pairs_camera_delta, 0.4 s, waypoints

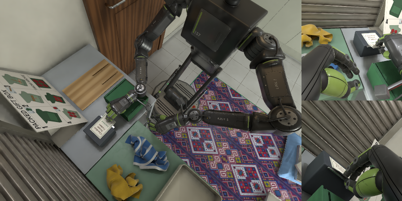R -214 96 793, -68 63 38, -35 17 -92, 0, tips 15 39 124, 23 53 125, 6 52 125, -10 40 64, -21 39 57. L 3 94 761, -60 -17 78, 65 -67 36, 8, tips 15 -35 124, 24 -58 126, 6 -58 125, -10 -40 66, -21 -39 59. Base. Camera 872, 10 -39 -91

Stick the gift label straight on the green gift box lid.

R: position x=+0 y=+0 z=+2 rotation rx=+0.2 ry=+0.2 rz=+0.0 thumb thumb_x=+2 thumb_y=+14 thumb_z=-5 index index_x=-2 index_y=-9 index_z=-4 middle middle_x=-1 middle_y=-8 middle_z=-4 ring ring_x=+0 ring_y=+0 ring_z=-5 little little_x=+1 little_y=+1 little_z=-3 | L: position x=+0 y=+0 z=+0 grip=+1 thumb thumb_x=+0 thumb_y=+0 thumb_z=+0 index index_x=-1 index_y=-1 index_z=-1 middle middle_x=+0 middle_y=+0 middle_z=+1 ring ring_x=+0 ring_y=+0 ring_z=+0 little little_x=+0 little_y=+0 little_z=+0
